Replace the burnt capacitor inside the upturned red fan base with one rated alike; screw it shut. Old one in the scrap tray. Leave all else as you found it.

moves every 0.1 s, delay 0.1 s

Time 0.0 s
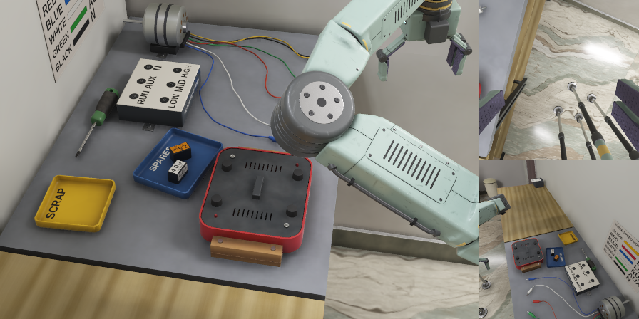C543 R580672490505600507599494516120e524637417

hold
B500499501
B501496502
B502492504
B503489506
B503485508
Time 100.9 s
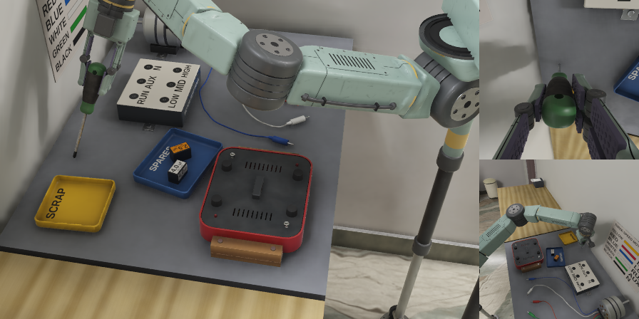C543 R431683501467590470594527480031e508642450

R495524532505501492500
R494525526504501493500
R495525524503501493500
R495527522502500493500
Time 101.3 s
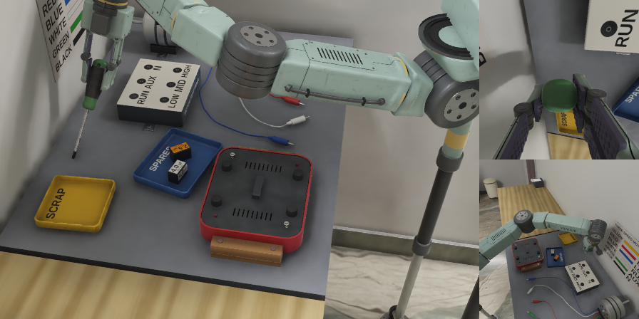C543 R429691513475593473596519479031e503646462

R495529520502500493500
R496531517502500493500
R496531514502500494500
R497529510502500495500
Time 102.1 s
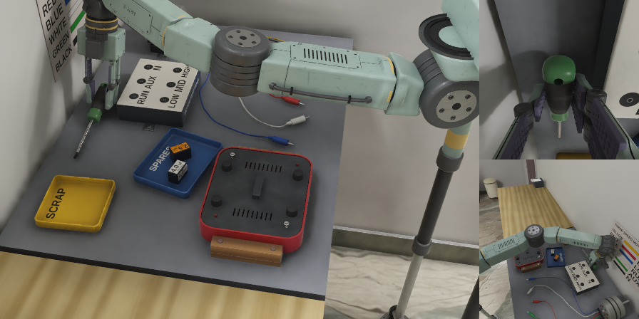C543 R426712524489596475598505479031e499659479

hold
hold
hold
R500501500502500500515
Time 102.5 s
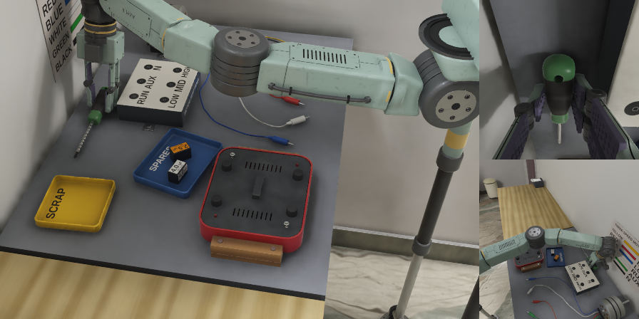C543 R426714525491597476598504479031e499660481

hold
hold
hold
hold
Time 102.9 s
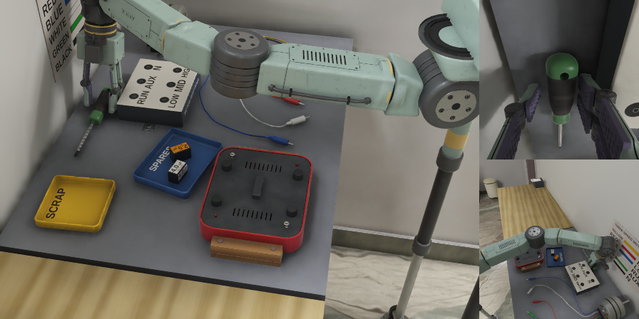C543 R426715525491597477598504479046e499660480

hold
R500497500
R500492500
R500482500
R500471500
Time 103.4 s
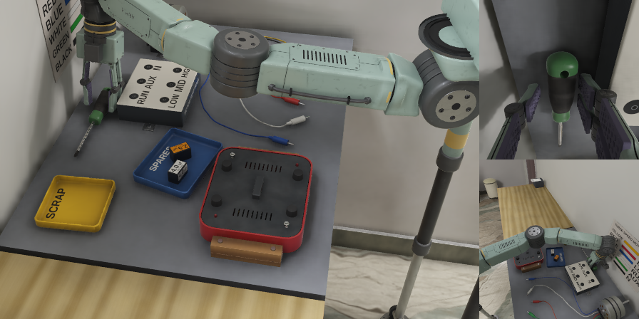C543 R426713525491597477598504479046e499659480

R505462496500500500490
R514460489501500499500
R523468479502500499500
R533481470503500499500
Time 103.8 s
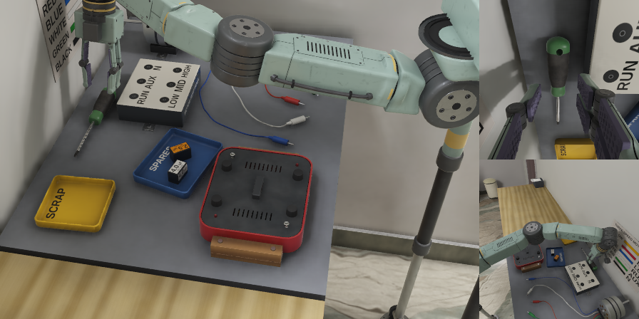C543 R429699523491597478598504479041e501652477

R539494464503500498500e514486436
R541498463503499498500
R542499464503499498500
R542498464504500497500
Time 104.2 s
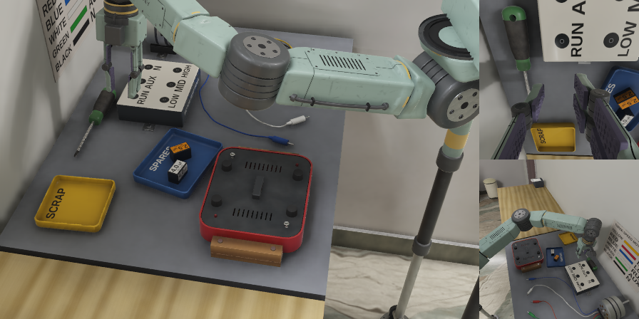C543 R444694510492598482598504480036e506646452

R541498463504500497500
R541498463504499497500
R541499464503499498500
R541499464503499498500
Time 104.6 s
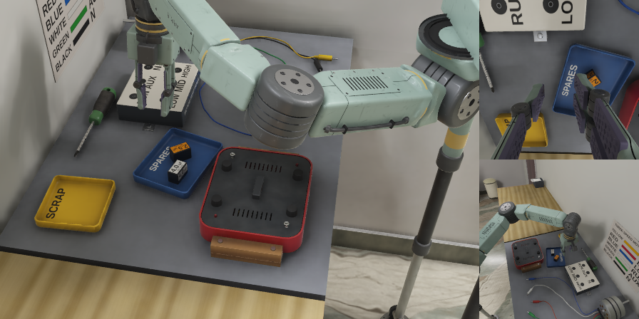C543 R461693494494599487598503480036e517645430

R541498464503500497500e540491460
R541498464504500497500e545489462
R541498464504499498500e546497464
R542499464504499498500e546507465
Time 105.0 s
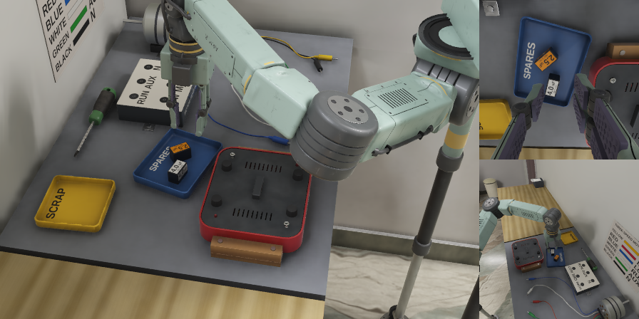C543 R478692479496600492598503480036e534643412

R541498464503500497500e547509468
R541498463503500497500e551508471
R539498465503500498500e556498477
R534498470503499498500e552496483
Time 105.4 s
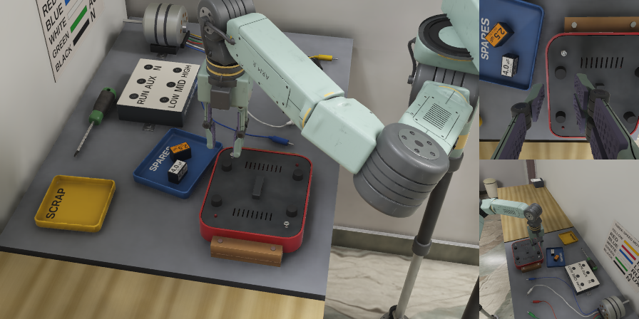C543 R495691464498600497598501481036e554646398

R527499477
R517500486502500499500
R509500492501500499500
R504500497
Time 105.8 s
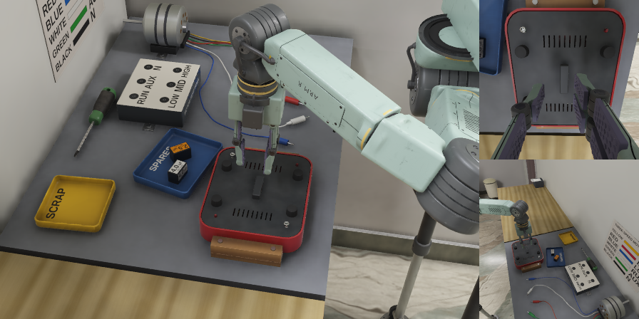C543 R506690455499600499598501482036e572646393

hold
hold
hold
R500504499
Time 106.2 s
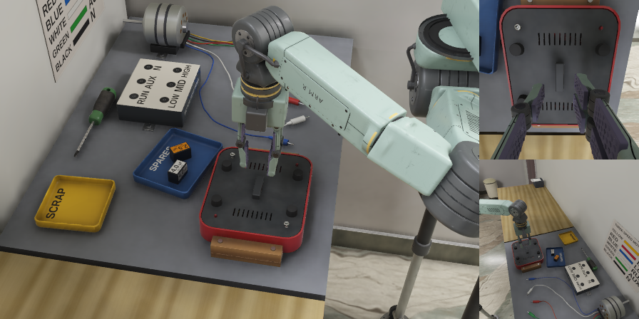C543 R508690453500600500598500482036e573647393

R500509499
R500517500
R500522500
R500523500
